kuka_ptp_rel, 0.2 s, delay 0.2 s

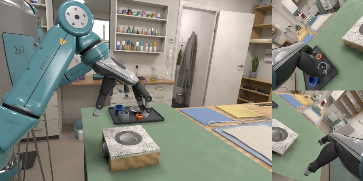R joints 21 16 -18 137 10 -115 26, 393 -187 257, 0 0 -100, 100 0 0, 96, tips 15 -12 123, 21 106 124, 4 106 125. L joints 7 19 -1 120 15 -87 12, 432 283 156, -1 0 -100, -100 -2 1, 37, tips 15 -9 124, 16 -78 126, 6 -44 74. Torso joints 483. Base. Camera 350 -586 413, 18 95 -24, 98 -18 6

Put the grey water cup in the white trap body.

R: PTP_REL {A1 -0.04, A2 0.03, A3 0.05, A4 0.06, A5 0.03, A6 0.00, A7 -0.01}
L: PTP_REL {A1 0.07, A2 0.18, A3 0.21, A4 -4.15, A5 0.59, A6 3.86, A7 -1.44}
L: GRIP(15.8)
L: SET_thumb({thumb_x 0.1, thumb_y -4.5, thumb_z 0.1})
L: SET_index({index_x 0.0, index_y 0.5, index_z 0.0})
